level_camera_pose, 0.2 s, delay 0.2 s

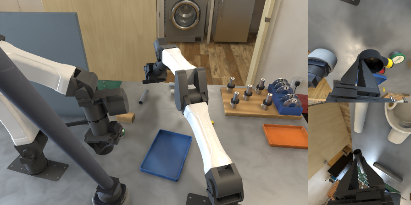R 5 570 983, -40 77 49, 14 58 -80, 19. L -195 560 520, 14 99 -3, 21 0 98, 4. Camera 1445, -1 58 81, 100 3 0
R501643496460577549514558420019 L451640380514599497521500598004

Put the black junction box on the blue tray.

R501638496460576551514560421009 L451639381514599497521500598000
